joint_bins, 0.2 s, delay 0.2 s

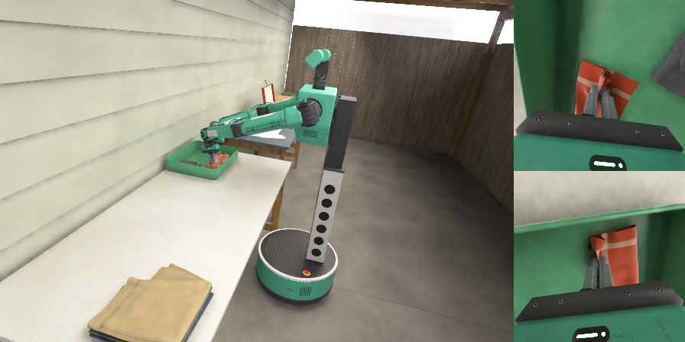R joints 67 14 -88 42 82 -80 -65, 716 -177 31, -17 -1 -99, -98 -5 17, 3. L joints 68 -3 -91 33 87 -82 -52, 680 5 38, -24 -1 -97, 97 4 -24, 7. Torso joints 757. Base. Camera -31 1817 845, 20 -90 -40, -96 -25 10

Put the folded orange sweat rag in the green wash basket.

128 128 128 128 128 128 128 0 128 128 128 127 125 133 127 11 128 128 128 128
